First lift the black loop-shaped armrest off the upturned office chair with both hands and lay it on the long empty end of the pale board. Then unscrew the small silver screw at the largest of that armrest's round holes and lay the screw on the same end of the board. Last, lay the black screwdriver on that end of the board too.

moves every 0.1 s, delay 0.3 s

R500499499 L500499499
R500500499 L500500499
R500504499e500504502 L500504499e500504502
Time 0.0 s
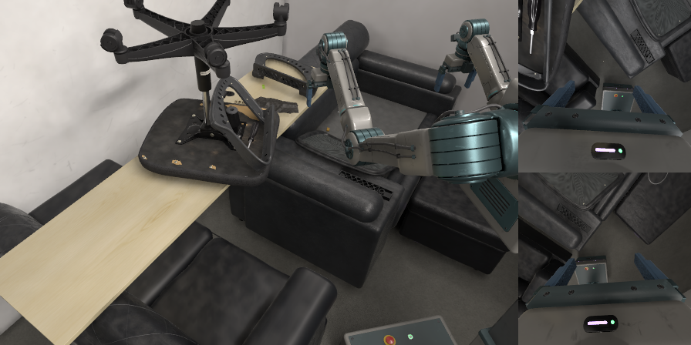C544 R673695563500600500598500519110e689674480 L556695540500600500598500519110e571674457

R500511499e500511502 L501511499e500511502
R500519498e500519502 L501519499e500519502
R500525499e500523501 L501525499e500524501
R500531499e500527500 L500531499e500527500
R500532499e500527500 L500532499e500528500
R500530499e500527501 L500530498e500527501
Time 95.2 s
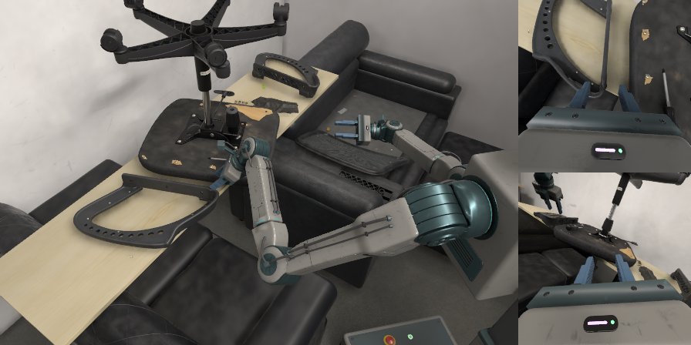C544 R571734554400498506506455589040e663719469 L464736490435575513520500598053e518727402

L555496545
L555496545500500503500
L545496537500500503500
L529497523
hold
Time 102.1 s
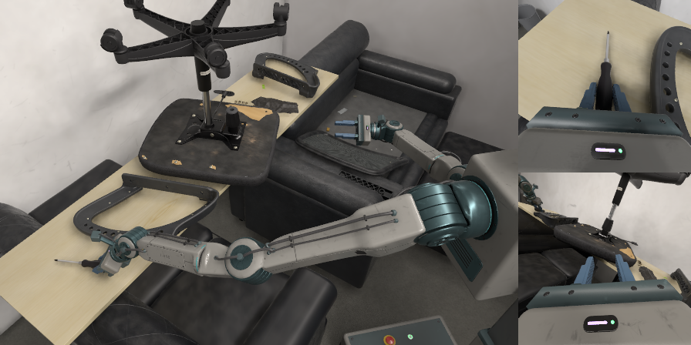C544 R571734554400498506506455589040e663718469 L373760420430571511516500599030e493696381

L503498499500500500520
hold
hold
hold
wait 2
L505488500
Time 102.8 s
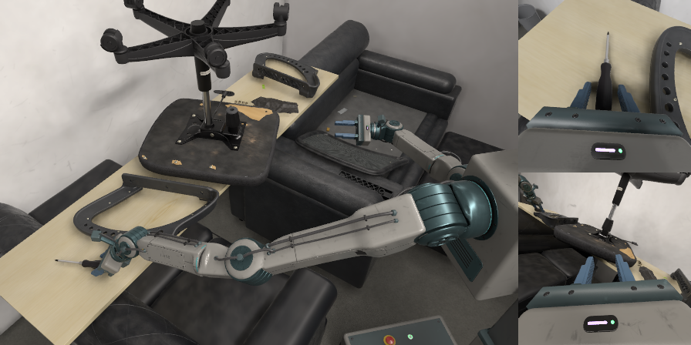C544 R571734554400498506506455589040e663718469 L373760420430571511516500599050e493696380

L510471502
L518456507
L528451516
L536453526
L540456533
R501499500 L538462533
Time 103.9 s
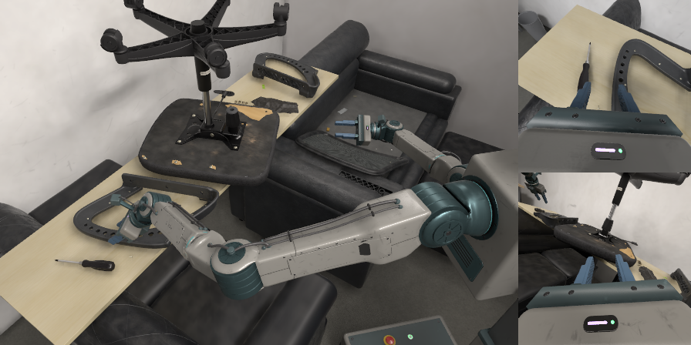C544 R571734554400498506506455589040e663718469 L390737433430571511516501599050e487673362

hold
hold
hold
L502497497
hold
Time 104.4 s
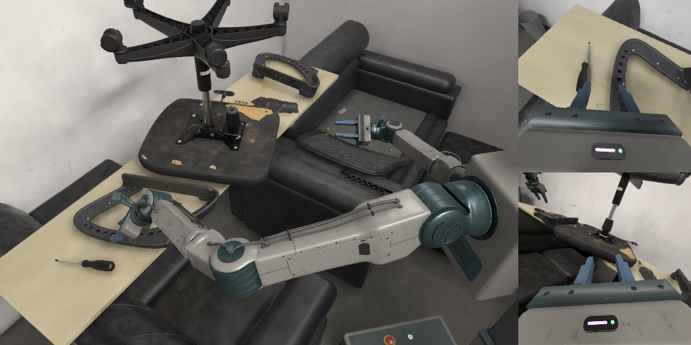C544 R571734554400498506506455589040e663718469 L390736434430571511516500599050e487672362

hold
hold
hold
hold
hold
hold
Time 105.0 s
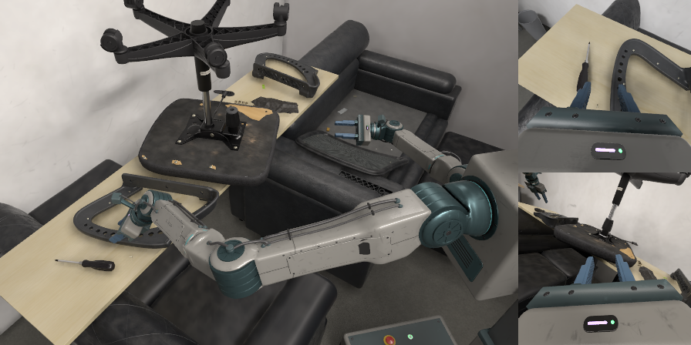C544 R571734554400498506506455589040e663718469 L390736433430571511516500599050e487672362

hold
hold
hold
hold
hold
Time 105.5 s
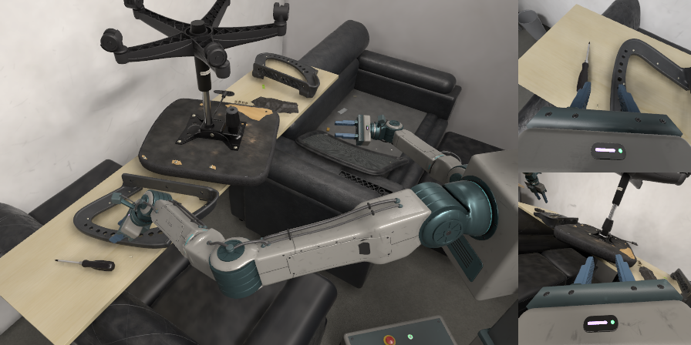C544 R571734554400498506506455589040e663718469 L390736433430571511516500599050e487672362

done
